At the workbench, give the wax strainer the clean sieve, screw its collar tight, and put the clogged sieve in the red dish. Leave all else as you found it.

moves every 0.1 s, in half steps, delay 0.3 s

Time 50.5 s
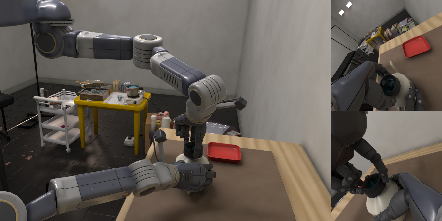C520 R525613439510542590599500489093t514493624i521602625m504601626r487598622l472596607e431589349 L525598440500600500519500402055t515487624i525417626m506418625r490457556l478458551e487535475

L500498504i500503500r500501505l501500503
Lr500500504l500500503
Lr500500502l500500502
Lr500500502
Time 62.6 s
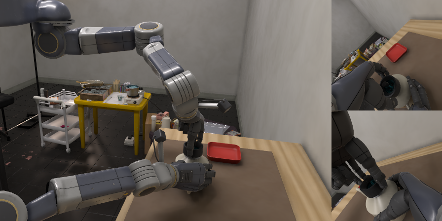C520 R525613439511542590599500489093t515493624i521601625m504600627r488598623l472596607e431589348 L525597442500600500458500409066t516494625i524413625m506414625r490458558l478459553e488527485

L496498498500610500500r500500502l500500502
L496498500500606500500r500500502e468486592
L497500501498598499500
L498500499497590501500r500500501l501500501e467494566
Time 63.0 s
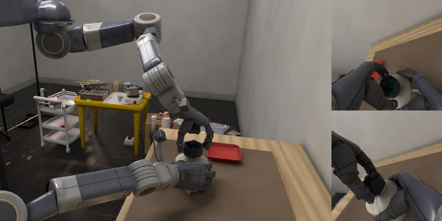C520 R525613439510542590599500489093t515493624i521601625m504600627r488598623l472596607e431588348 L525597442499600501404500472069t515496625i523412625m506412625r490458563l478460557e485522504

L498498499499580502500r500501501
L500496500498568499500
Ri499478503m501482500r499496501 L503498499498562499500r500501501
L502500501500560500500
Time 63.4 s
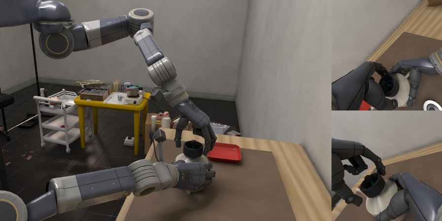C520 R525613439511542590599500488093t515493624i521601625m504600627r488598623l472596607e431589348 L525598442499600501410499543069t515495625i523412625m506412625r490459565l478461559e478519522

L500498500500560500500
L498498499500562500500e500586509
L498498499500562500500e502602496
L498500499500568500500e506606476
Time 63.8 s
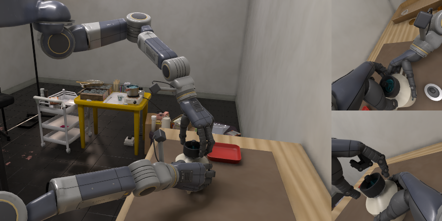C520 R525613439511542590599500488093t515493624i521601625m504600627r487598623l472596607e431589348 L525598442500600501440499580069t515495625i523412625m506412625r490460566l479461559e475523528

L498500499500584500500
L496502500500596500500
L498500499501604498500
L498500499501604498500t500496500i500505500m500505500
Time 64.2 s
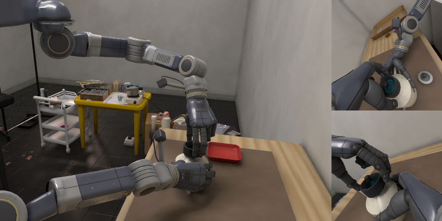C520 R525613439511542590599500488093t515493624i521601625m504600627r487598623l472596607e431589348 L525597442499600500486500599069t515495625i523412625m506412625r490460566l479460559e475543528

L496496498500580500500t500489500i500512500m500512500
L496496500500548500500t500489500i500512500m500512500
L499498502501506498500t500490500i500505500m500505500e503492490
L499498502503464499500t500501500e489500537
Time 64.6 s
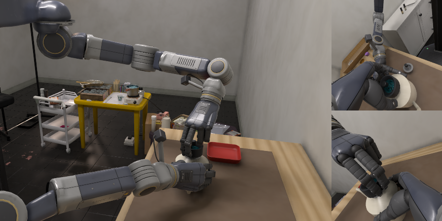C520 R525613439511542590599500488093t515493624i521601625m504600627r487598623l472596607e431589348 L525598442500600500552500586067t515495625i523412625m506413625r490460566l479460559e483547510

L498500504503426499500t501483498i499508499m500509498r500500499l500500499
L499500502501402498500t502467493i498517497m499518495r500500497l500500497e459518596
Rr500497500 L499498502501398498500t504457487i498522495m499523492
L499498502500402500500i498522495r500500497e463490571
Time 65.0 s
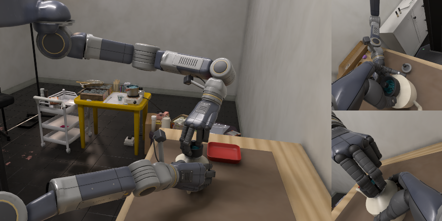C520 R525613439511542590599500488093t515493624i521602625m504600627r487598623l472596607e431589348 L525597441500600501552500586054t515489625i524420626m507420626r490460566l479460559e484546507

L499498502498410499500t504457486i498525494m499525492r500500497l501499498
L499498502499420497500t503460488i498523495m500524493l501499498
L497498501501426498500t502464490i498521496m500521494r500500497l501499498
L497500501500428500500t502470493i498518497m500518495r500499497l500500498
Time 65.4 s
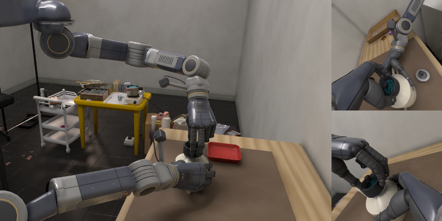C520 R525613439510542590599500488093t515493624i521602625m504600627r487598623l472596607e431589348 L525598442499600501480499598049t516486625i524422625m506421625r490460562l478460556e475547526

L497500501500430500500t501477495i499514498m499515496l500500498
L497500501503430499500t501483497i499511498m500512497r500499497l500500498
Rt500543501r501496501 L497500501503422499500t501488498i499509499m500510498l500499498
L497498501501414498500t501487499m500511498r500499498
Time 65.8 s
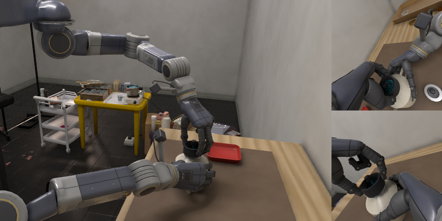C520 R525613439510542590599500489093t515493624i521602625m504600627r487598623l472596607e432588348 L525597441499600500435500576049t515486625i524422625m506421626r490460559l479459554e473540531

L497498501501406498500t502479497i498513498m499514497e536506435
L497498501502398501500t502468493i498518497m499519495r499498499
L497498501502392501500t503463490i498520496m499521494e540510399
L496498500503390499500
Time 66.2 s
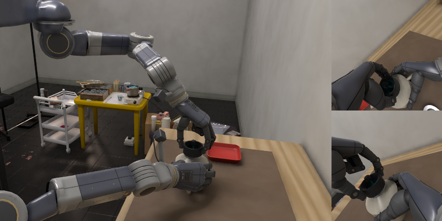C520 R525613439510542590599500489093t515493624i521601625m504600627r488598623l472596607e432589348 L526597441500600499402500519051t515487624i524422625m507421626r490459556l478459551e477539525

L496498500503390499500t502464491m500519494e523518392
L496498500502390501500t502467492i498517497m500518495e517494394
L496496500502390501500t502470493i498516497m500516495e513460403
R497498501500500500500 L496496500502392501500t501474495i498513498m500514496e506450406
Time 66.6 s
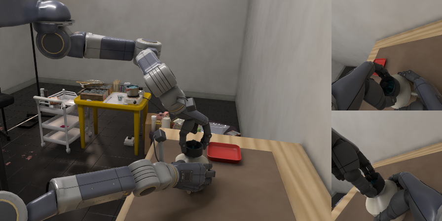C520 R525613439510542590599500489093t515493624i521601625m504600627r488598623l472596607e432589348 L526597442500600499419500441049t516487625i524423625m506422626r490457556l478458551e485542505

L496494498500402500500t501478496i498512498m500512497e500458419
L496492498500426500500t500480497i499511498e497472442
L498494499500454500500t500481497i499510498m500511497e493480462
L497496501500480500500t500479497i499511498m499512497
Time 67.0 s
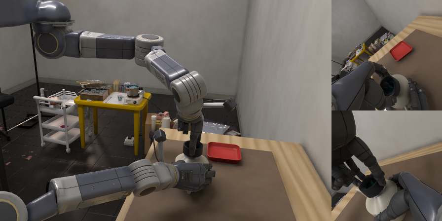C520 R525613439510542590599500489093t515493624i521601625m504600627r488598623l472596607e432589348 L525597442500600500480500402050t516487625i524423626m506422626r490457556l478458551e488536484

Lt501474495i498513498m499514496
L497500501t502468493i498516497m499517495
Lt502466492i498517497m500518495
hold
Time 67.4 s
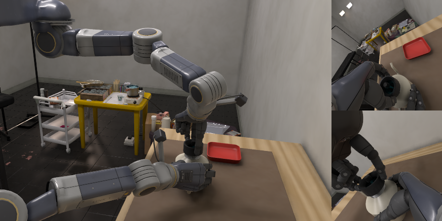C520 R525613439510542590599500489093t515493624i521601625m504600627r488598623l472596607e432588348 L525596441500600501519501402050t516488624i524423625m507422626r490457556l478458551e487531476

hold
L496500498t502468493i498516497m500517495
Lt502470493i498515497m500516495
Lt501472495i498514498m500515496
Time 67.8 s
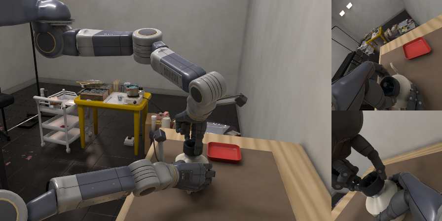C520 R525613439510542590599500489093t515493624i521601625m504600627r488598623l472596607e432588348 L525596441500600501519501402050t516487624i524423625m506423625r490457556l478458551e487531475

Lt501474495
Lt501475495i499513498m500514496
Lt501476496i499512498m500513497
Rt501543501m500482500r500497500 L498488499498514499500t501477496
L497474501498532499500t501475496i498513498m499514496e501468519
L498456508500552500500e500448534
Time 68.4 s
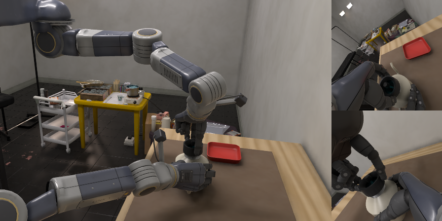C520 R525613439510542590599500489093t515493624i521601625m504600627r488598623l472596607e432588348 L525596441500600501519501402050t516487624i524423625m507422626r490457556l478458551e487531475

L500442518500568500500t501473495i498514498m499515496e498442555
L505442539500574500500t502471494i499514497m500515496e493438578
L508450558500574500500t502469493i499515497m500516495
L508464570500574500500
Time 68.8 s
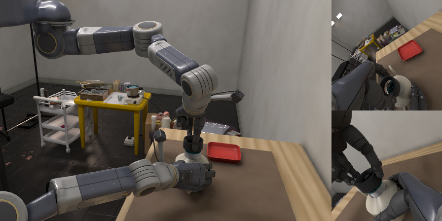C520 R525613439510542590599500489093t515493624i521602625m504600627r487598623l472596607e432589348 L525591442500600500495500400050t516488625i524423625m506423625r490457556l478458551e487524480

L507476576500574500500t502470494m500515496e462462620
L508486579501576503500e453486629
L508494579501576503500t501471494i498513497e446530637
L508504579500574500500t501473495i498513498m500514496e435560637
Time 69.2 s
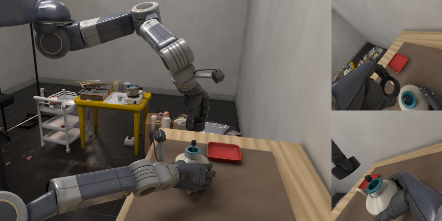C520 R525613439510542590599500489093t515493624i521602625m504600627r487598623l472596607e432588348 L527580453500600500442500419050t516488624i524424625m506423625r490457556l478458551e484512502

L510510580498574499500e420556623
L509514577500574500500t501474495i498512498m500513496e413538601
L508520572500570500500e418532579
Rt502543501r500496501 L507526560500566500500m500513497
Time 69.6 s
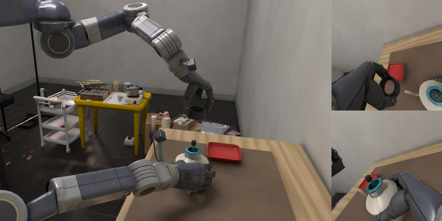C520 R525613439510542590599500489093t515493624i521602625m504600627r487598623l472596607e432588348 L529579468499600500409499458050t516488624i524424625m506423625r490457556l478458551e471516531

L507532551501564498500t501473495
L505534541499560497500t502472494i499513497m500514496
L503534529500552500500
L500532513500542500500
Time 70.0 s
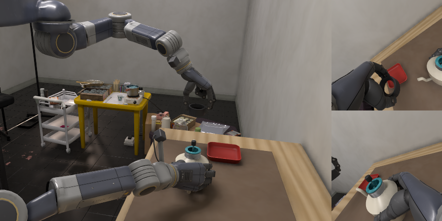C520 R525613439510542590599500489093t515493624i521602625m504600627r487598623l472596607e432588348 L532583485499600500401499511050t515488624i523423625m506423625r490457556l478458551e454524550

L498518504501524498500t502471495i498514498m500515496
Lt502470494e500502500
L496498498
Lt502472495
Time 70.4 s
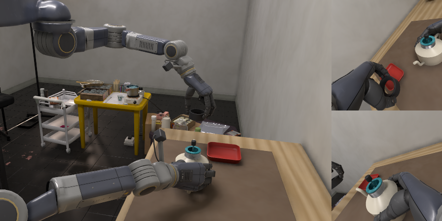C520 R525613439510542590599500489093t515493624i521602625m504600627r487598623l472596607e432588348 L533591493499600500414500551050t515488624i524423625m507423625r490457556l478458551e448536553

hold
Lt502474495i499513497m499514496
Lt502475496i499512498m500513497
L497498496
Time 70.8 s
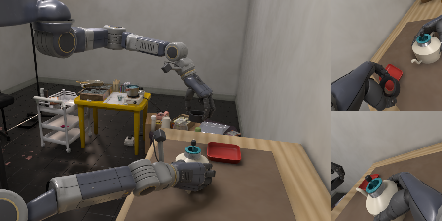C520 R525613439510542590599500489093t515493624i521602625m504600627r487598623l472596607e432588348 L533592493500600500417500556050t515488624i524423625m507423625r490457556l478458551e448536553

Lt501474496
Lt501473495m499513496
hold
Rt501540501m500483499r501497500 Lt502471495i498513498m499514496
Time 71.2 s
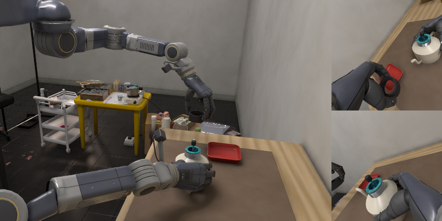C520 R525613439510542590599500489093t515493624i521602625m504600627r487598623l472596607e432588348 L533592493500600500417500556050t516488624i524424625m507423626r490457556l478458551e448536553

Rt500519503i500490503m500492501r500498500 Lt502470494i498514497m500515496
R498496499t500499500i500501500m500501500r500501500 Lt502469494
R497494496t500499500i500501500m500502500r500502500l500501499
R497494494m500501500r500501500
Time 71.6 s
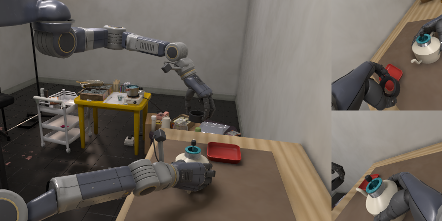C520 R525613439510542590599500489093t515493624i521602625m504600627r487598623l472596607e432588348 L533592493500600500417500556050t516488624i524423625m506423625r490457556l478458551e448536553

R495488484
R493482469t501506502i500497501m500502499r500500498l500505498
R493472458489496499500t501517503i500491502m500499499 Lt502470494
R492460446473492499500t501518503i500490502m500496499r500499499l500504498
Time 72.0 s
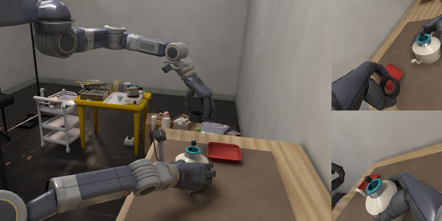C520 R525613438510542590599500489096t514489623i521605625m504602627r487599623l472594607e431588348 L533592493500600500417500556050t516488624i524424625m506423625r490457556l478458551e448536553

R491442452455488499500t500500499i500499499m500499499r500497500l500495502
R495442475455490499500t500501498i500495499m500492500r500489500l500489504
R497468492476496499500t500501498i500493499m500489500r500488500l500488503
Rt500507499i500489500m500488500r500489500l500488501
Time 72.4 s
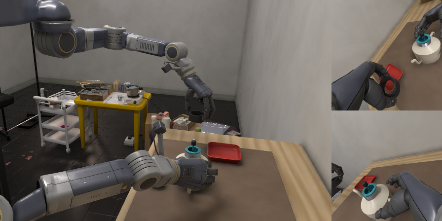C520 R524607430508551586600499491080t515503626i521596627m504601626r487599622l472598605e430584341 L533592493500600500417500556050t516488624i524424625m506423625r490457556l478458551e448536553

Rt500509500i500490500m500489500r500488500
R496498498500500500500t500510500i500489500m500488500r500488500l499497498
Rt500510500i500489500m500488500r500488500l499495499
Rt500509500i500489500m500488500r500489500l500492499
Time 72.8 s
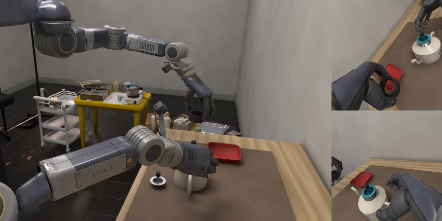C520 R523601426505567574600497496069t515506625i521589626m504590626r487587622l473582611e435577337 L533592493500600500417500556050t516488624i524424625m506423625r490457556l478458551e448536553

R499486506489496499500t500510500i500489500m500488500r500495500l500496500
R501446523451488499500t500509500i500494500m500494500r500495500l500496500
R504412540420480497500t500504500i500495500m500495500r500498500l500498500e627378542
R504418561416480497500t500503499i500496499m500498499e629372581
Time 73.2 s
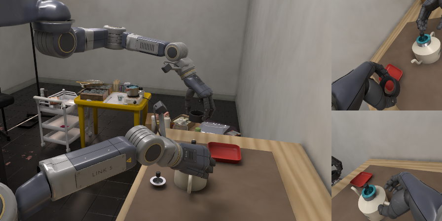C520 R523600426505568573600497496041t515518625i521574626m504574626r487571622l473573609e435577337 L533592493500600500417500556050t516488624i524424625m506423625r490457556l478458551e448536553

R504446574425484497500t501518495i500489497m500493498e607386610
R502474564441486496500t500502500i500500499m500499500e573412606
R500496543456490497500i500503501
R498504517478496500500
